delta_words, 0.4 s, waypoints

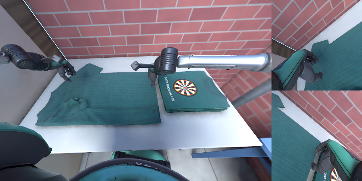R 77 365 343, 0 100 0, -3 0 100, 37, tips 15 21 124, 21 73 125, 4 73 125, -13 73 122, -28 75 109. L -381 358 378, 0 100 1, 3 1 -100, 37, tips 15 -21 124, 21 -73 125, 4 -73 125, -13 -73 122, -28 -75 109. Base. Head 10 45. Camera 1273, -2 80 60, 100 2 0

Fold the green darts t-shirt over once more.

R left 2 down 4 away 33 open 1t500500500i500500500m500501500r500501500l500500500 L left 5 down 4 away 47 tipaway 1 open 1t500500500i500500500m500499500r500499500l500500500 B500500500
